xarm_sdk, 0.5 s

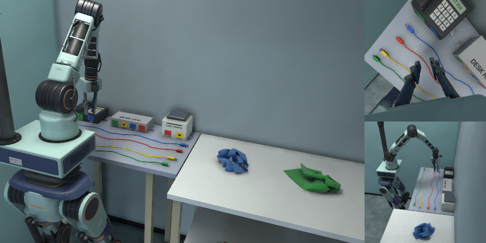R 513 177 127, 8 14 -99, 87 -49 0, 30. Base. Camera -880 -702 783, 89 24 -40, 28 -96 7
arm.set_servo_cartesian([513.4, 177.3, 127.0, 179.7, -9.4, 60.8])
arm.set_gripper_position(185)
base.move(0.0, 0.0, 0.0)

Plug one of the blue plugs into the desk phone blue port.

arm.set_servo_cartesian([551.0, 289.7, 79.0, 180.0, -14.0, 85.7])
base.move(-0.2, -0.1, 0.0)
